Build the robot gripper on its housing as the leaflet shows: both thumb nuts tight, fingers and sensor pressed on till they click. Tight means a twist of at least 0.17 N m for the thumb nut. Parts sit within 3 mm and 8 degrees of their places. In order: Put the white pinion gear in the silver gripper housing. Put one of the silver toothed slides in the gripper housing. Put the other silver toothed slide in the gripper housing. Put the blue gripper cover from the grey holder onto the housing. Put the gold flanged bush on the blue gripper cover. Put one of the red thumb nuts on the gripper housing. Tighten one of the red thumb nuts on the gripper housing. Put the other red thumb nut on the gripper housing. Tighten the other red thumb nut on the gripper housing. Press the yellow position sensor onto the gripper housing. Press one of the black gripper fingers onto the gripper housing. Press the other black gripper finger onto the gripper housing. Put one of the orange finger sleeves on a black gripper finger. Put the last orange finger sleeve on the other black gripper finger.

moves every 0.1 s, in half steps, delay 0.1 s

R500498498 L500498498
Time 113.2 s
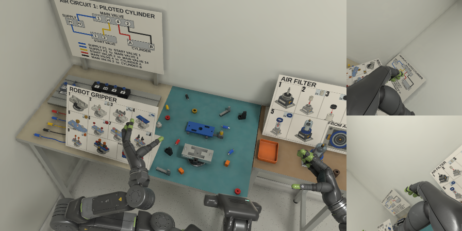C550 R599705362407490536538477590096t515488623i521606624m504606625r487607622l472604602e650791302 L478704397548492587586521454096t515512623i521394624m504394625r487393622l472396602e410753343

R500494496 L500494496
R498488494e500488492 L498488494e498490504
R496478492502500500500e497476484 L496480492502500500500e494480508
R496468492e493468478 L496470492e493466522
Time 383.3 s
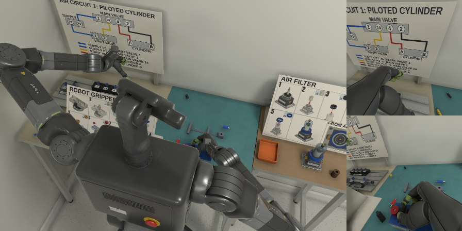C550 R522768425430568521529501596006t514531624i516560626m507544565r490541558l479540553e591741325 L448726498557581513522500402096t515512623i521394624m504394625r487393622l472396602e374651421

Rt502511497m500500498r500501498l500500499
Rt501505498i501494498m500500499r500500499
Rt501500500i500501500m500500501r500500501l500500501
Rt501499500l500500501
Rt501499500i500502500r500500501
Rt500498500i499502500
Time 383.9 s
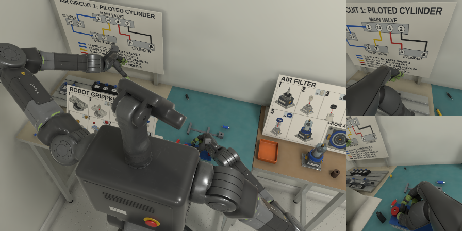C550 R522767425430568522529500596008t514529624i515561626m507544566r490541558l478540553e591741325 L448725498557581513522500402096t515512623i521394624m504394625r487393622l472396602e374651421

R502500499t500497500i499503500
Rt500495500i499507500m500500502r500500502l500500502
Rt501497500i500506500m499501504r500498503l500500503
Rr500498503l500500503
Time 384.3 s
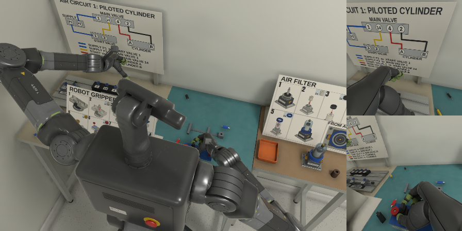C550 R522767425430568521529500596015t514525624i515567626m507544567r490541560l478540554e591741325 L448725498557581513522500402096t515512623i521394624m504394625r487393622l472396602e374651421

Rm500501503r500498503l500501503
Rm500500502r500500502l501500502
Rm500500502r500500502
Rm500500502r500501503l501499502
R502498499
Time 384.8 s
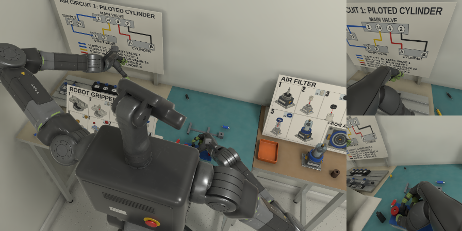C550 R522768425430568521529500596017t515525624i515570626m506545572r491539564l479539558e591741325 L448725498557581513522500402096t515512623i521394624m504394625r487393622l472396602e374651421

Rm500500501
R502496499m500499501
R503492498
R508484497m500499501
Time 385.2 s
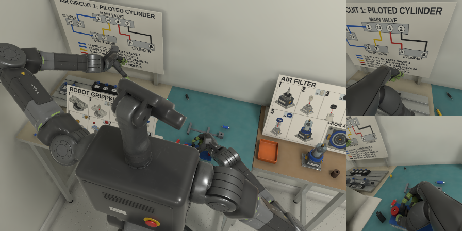C550 R523767425430568521529500596017t515525624i515570626m506544573r491540566l479539560e592740325 L448725498557581513522500402096t515512623i521394624m504394625r487393622l472396602e374651421

R512474496
R516466495
R516466495
R514470495
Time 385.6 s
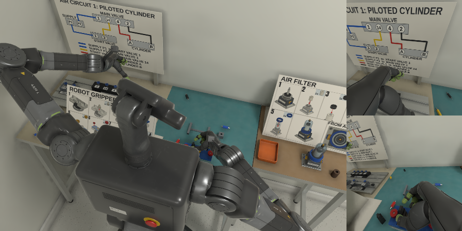C550 R525761424430568522529500596017t515525624i515570626m506543574r491540566l479539560e595737325 L448725498557581513522500402096t515512623i521394624m504394625r487393622l472396602e374651421

R508480497
hold
R502498499
hold
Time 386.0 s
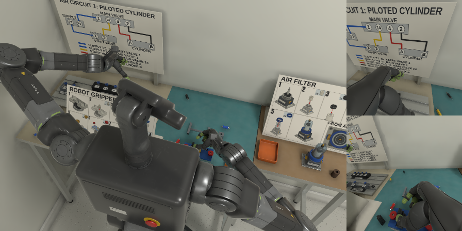C550 R526759424430568521529500596017t515525624i515570626m506543574r491540566l479539560e597735325 L448725498557581513522500402096t515512623i521394624m504394625r487393622l472396602e374651421

hold
R500482500 L502482499
R500466500 L500466500
R502460499 L502448499
R502468499 L502442499
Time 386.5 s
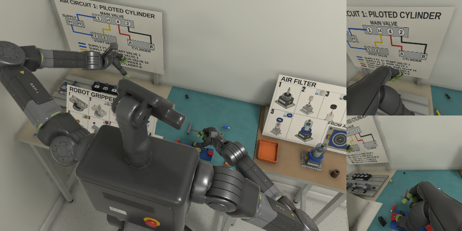C550 R526754424430568521529500596017t515525624i515570626m506543574r491540566l479539560e598734326 L448720498557581513522500402096t515512623i521394624m504394625r487393622l472396602e375646419

R502480499 L502448499
L502464499
L500482500
L500492500
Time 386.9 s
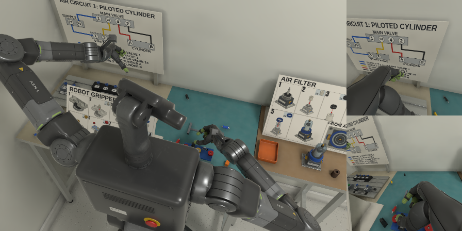C550 R527751424430568521529500596017t515525624i515570626m506543574r491540566l479539560e598733327 L448712498557581513522500402096t515512623i521394624m504394625r487393622l472396602e378639416

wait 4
L500500500
hold
hold
hold
B497501500
B488505500
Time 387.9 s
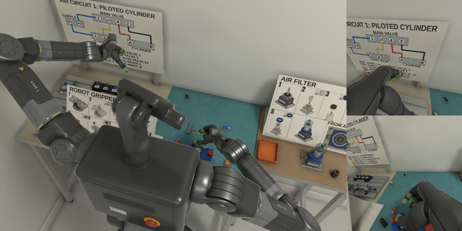C550 R527751424430568521529500596017t515525624i515570626m506543574r491540566l479539560e598733326 L448712498557581513522500402096t515512623i521394624m504394625r487393622l472396602e378639416

B476510501
B463515502
B453519502
B445522502
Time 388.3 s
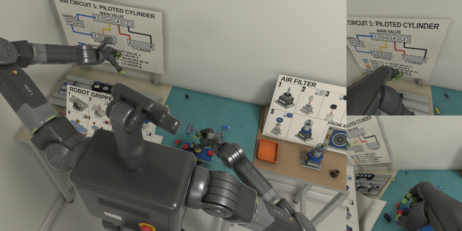C550 R519752415429568521529501596017t515525624i515570626m506543574r491540566l479539560e589733315 L440712490557581513522500402096t515512623i521394624m504394625r487393622l472396602e367639404

B441523502
B442523502
B446522502
B450520502
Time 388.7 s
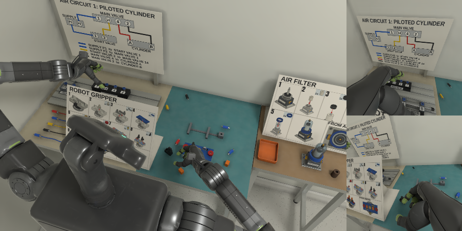C550 R502751394430568521529500596017t515525624i515570626m506543574r491540566l479539560e573733296 L422712468557581514523500403096t515512623i521394624m504394625r487393622l472396602e352639384

B459516501
B471511501
B484506500
hold
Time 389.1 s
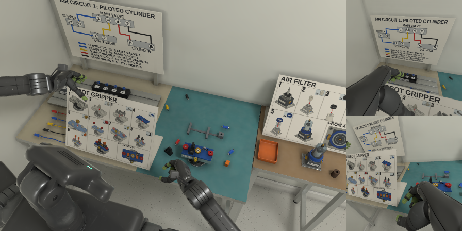C550 R490751381430568521528500596017t515525624i515570626m506543574r491540566l479539560e564733285 L410712454557581514523500403096t515512623i521394624m504394625r487393622l472396602e343639373

hold
hold
hold
hold
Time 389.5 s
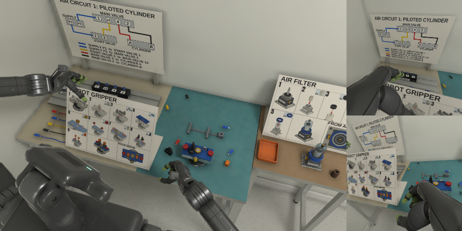C550 R492752382429568520528501596017t515525624i515570626m506543574r491540566l479539560e564733285 L412712456557581513523500403096t515512623i521394624m504394625r487393622l472396602e343639373

hold
hold
hold
hold
